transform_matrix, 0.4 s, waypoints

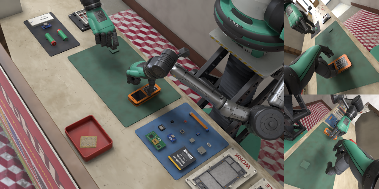R 448 -273 95, -1 0 -100, 0 100 0, 27, tips 16 17 107, 16 76 108, 7 43 74, -10 40 66, -21 39 59. L 428 -83 36, 0 1 -100, -6 100 1, 56, tips 15 -11 124, 24 -82 125, 7 -82 125, -10 -40 65, -21 -38 58. Base. Camera 926 532 886, -42 -51 -75, -81 59 5
right matrix: -1.000 0.003 -0.009 0.448 0.003 1.000 -0.001 -0.273 0.009 -0.001 -1.000 0.095; gripper: 0.027; thumb: 0.016 0.017 0.107; index: 0.016 0.076 0.108; middle: 0.007 0.043 0.074; ring: -0.010 0.040 0.066; little: -0.021 0.039 0.059
left matrix: -0.998 -0.060 0.002 0.428 -0.060 0.998 0.006 -0.083 -0.002 0.006 -1.000 0.036; gripper: 0.056; thumb: 0.015 -0.011 0.124; index: 0.024 -0.082 0.125; middle: 0.007 -0.082 0.125; ring: -0.010 -0.040 0.065; little: -0.021 -0.038 0.058
base: 0.000 0.000 0.000

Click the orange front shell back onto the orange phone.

right matrix: -1.000 0.003 -0.009 0.448 0.003 1.000 0.000 -0.274 0.009 0.000 -1.000 0.095; gripper: 0.028; thumb: 0.016 0.018 0.107; little: -0.022 0.039 0.059
left matrix: -0.998 -0.060 -0.007 0.434 -0.060 0.998 0.005 -0.110 0.007 0.006 -1.000 0.035; ring: -0.010 -0.041 0.065; little: -0.021 -0.039 0.059
